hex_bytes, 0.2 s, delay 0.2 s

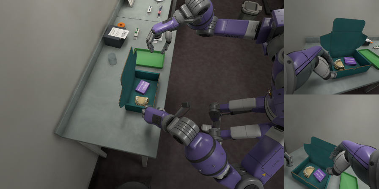R 58 503 500, -18 93 -33, -98 -15 12, 30, tips 15 22 125, 21 67 125, 4 67 125, -12 67 122. L 49 648 291, 10 79 60, 99 0 -16, 23, tips 15 -28 125, 21 -66 126, 4 -66 125, -12 -66 122. Base. Camera 765, -1 87 49, 100 1 0

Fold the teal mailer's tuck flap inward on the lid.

8A1A1A7DB7D976184FCA57F481B80980081B80A80080180B8008008008E97E08FD7E77D381BCE580080A7FE8007FB7FD8007F280D800800800800800800
